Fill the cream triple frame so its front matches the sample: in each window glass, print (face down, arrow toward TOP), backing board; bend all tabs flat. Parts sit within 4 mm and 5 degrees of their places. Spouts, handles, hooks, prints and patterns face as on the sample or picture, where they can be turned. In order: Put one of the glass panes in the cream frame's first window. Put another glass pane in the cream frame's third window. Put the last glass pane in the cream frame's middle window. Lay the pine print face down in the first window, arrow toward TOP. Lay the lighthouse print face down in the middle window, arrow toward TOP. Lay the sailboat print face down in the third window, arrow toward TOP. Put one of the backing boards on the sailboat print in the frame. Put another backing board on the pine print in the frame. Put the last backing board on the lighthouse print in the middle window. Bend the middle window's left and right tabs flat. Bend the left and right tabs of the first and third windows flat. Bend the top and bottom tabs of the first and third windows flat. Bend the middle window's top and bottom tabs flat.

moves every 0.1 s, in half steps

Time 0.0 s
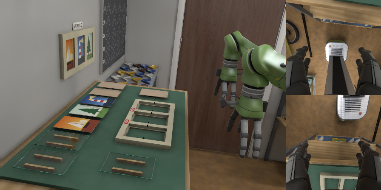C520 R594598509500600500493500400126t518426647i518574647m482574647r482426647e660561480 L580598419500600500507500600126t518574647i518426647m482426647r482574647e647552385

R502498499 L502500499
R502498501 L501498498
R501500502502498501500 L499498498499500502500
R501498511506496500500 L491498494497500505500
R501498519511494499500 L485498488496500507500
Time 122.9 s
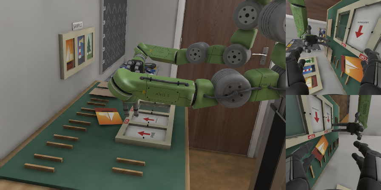C520 R492587523485538409494408462107t518439647i518561647m482561646r482439646e566553540 L492588481509547588505588453126t518586639i518415640m482415639r482586639e563555420

R518510558519498497500 L471520515461490500500
R516508548517498498500 L473520518461490500500
R515504537513500499500 L473518518463488501500
R511504528509500498500 L471518515463488501500
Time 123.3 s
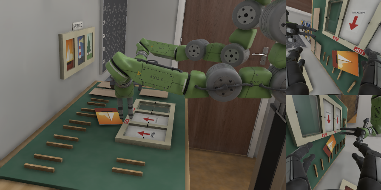C520 R495589535486549414493413452107t518439647i518561647m482561646r482439646e567550544 L485593484503569572510571431126t518586639i518415640m482414639r482586639e559553424

R508502517507498498500 L471520515463488501500
R504500507 L471520517461488500500
R501498502502500501500 L471520517462486502500
L473520516462486504500
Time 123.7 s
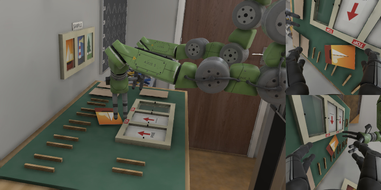C520 R495590538487552415492414449107t518439647i518561647m482561646r482439646e566550545 L478598488498587550517550415126t518586639i518415640m482414639r482586639e553549431

L476520514464488503500
L476518514466488503500
R503498497 L478518513470488505500
L480516511472490503500
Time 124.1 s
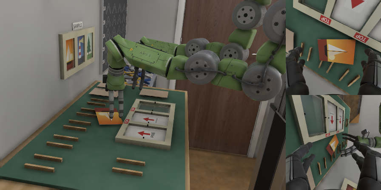C520 R496590538487552415492414449107t518439647i518561647m482561646r482439646e566550545 L473603490493596526524527407126t518586639i518415640m482414639r482586639e547546440

L483514510476492504500
L485516509481492503500
L490518506485494502500
L493516502489496503500
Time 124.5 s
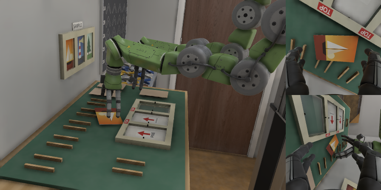C520 R495590538487552415492414449107t518439647i518561647m482561646r482439646e566550545 L469607492490599511529513405126t518586639i518415640m482414639r482586639e542543446

L498514501
L498510499498498501500
L501506498
hold
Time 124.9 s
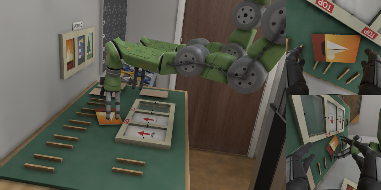C520 R496590537487552415492414449107t518439647i518561647m482561646r482439646e566550545 L468610493489599507530510405126t518586639i518415640m482414639r482586639e541544448

L503500497499500502500
hold
Le495518503
Le493516502
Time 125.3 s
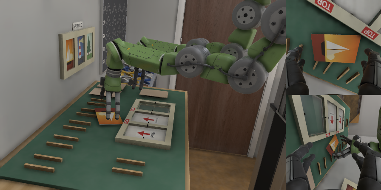C520 R496590537487552415492414449107t518439647i518561647m482561646r482439646e566550545 L468610493488599507530510405126t518586639i518415640m482414639r482586639e542545448

hold
hold
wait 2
R503498497e498498501 Le496506501
Re496494501
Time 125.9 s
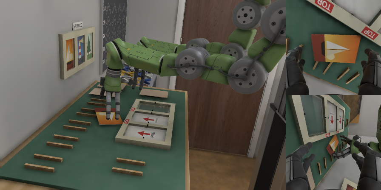C520 R496590537487552415492414449107t518439647i518561647m482561646r482439646e566549545 L468610493489599507530510405126t518586639i518415640m482414639r482586639e542546448

hold
hold
hold
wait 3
L501504498
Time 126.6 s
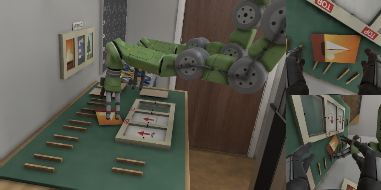C520 R496590537487552415492414449107t518439647i518561647m482561646r482439646e566549545 L468610493488599507530510405126t518586639i518415640m482414639r482586639e542546448

L501510498
L502518499
L503524497
L503524497
